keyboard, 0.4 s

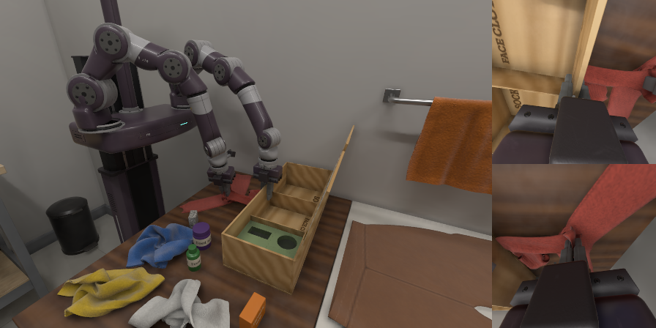R -84 488 814, 11 96 25, -95 3 31, 7. L 76 465 751, 0 100 0, -89 0 46, 11. Base. Camera 532, 0 41 91, 100 1 0

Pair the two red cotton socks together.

R> a2 r1 w1 x4 L> d3 s2 x11
